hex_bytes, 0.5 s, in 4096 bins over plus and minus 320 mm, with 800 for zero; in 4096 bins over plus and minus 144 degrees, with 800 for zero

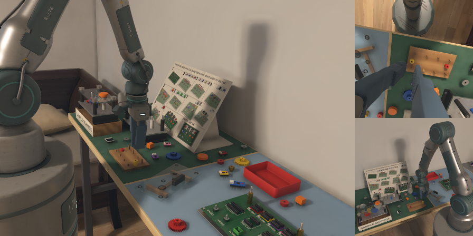R -113 477 1024, 0 100 0, -40 0 92, 19. Base. Camera 1363, 2 35 94, 100 -5 0

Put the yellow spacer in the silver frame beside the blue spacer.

81D808919800800800CA1800800800
